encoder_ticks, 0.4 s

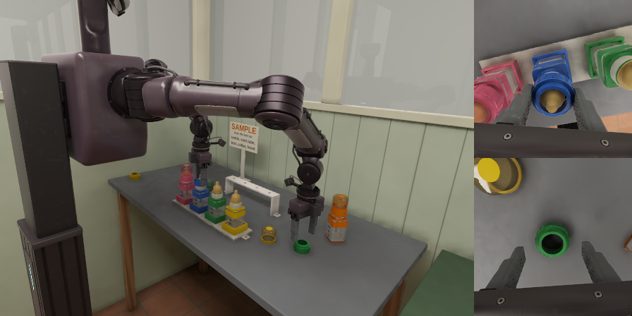R joints 97 68 -125 86 -61 4 -150, 453 -459 57, 0 0 -100, 98 -21 0, 70. L joints 102 4 -113 100 -66 8 163, 392 -35 131, 0 0 -100, -38 -93 0, 49. Torso joints 771. Base. Camera -276 -826 518, 71 65 -27, 68 -73 4
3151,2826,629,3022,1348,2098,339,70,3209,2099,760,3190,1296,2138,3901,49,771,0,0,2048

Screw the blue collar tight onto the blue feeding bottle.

3151,2825,629,3021,1347,2099,338,70,3222,2087,730,3188,1330,2145,3754,41,770,0,0,2048
